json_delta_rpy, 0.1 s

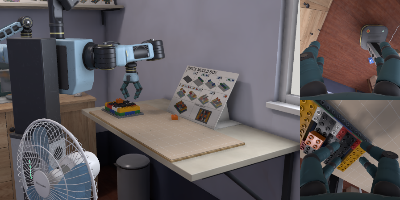R 517 -107 112, 1 0 -100, 13 -99 0, 39, tips 18 -27 131, 19 28 131, -19 28 131, -19 -28 131. L 286 420 298, 0 0 -100, 0 -100 0, 112, tips 19 66 131, 19 -66 131, -19 -66 131, -19 66 131. Base. Camera -1150 -1039 510, 88 43 -22, 44 -90 -1

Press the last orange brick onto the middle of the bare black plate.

{"right": {"position": {"x": -2.4, "y": -26.5, "z": 0.1}, "rotation": {"roll": 0.0, "pitch": 0.1, "yaw": -2.0}}}
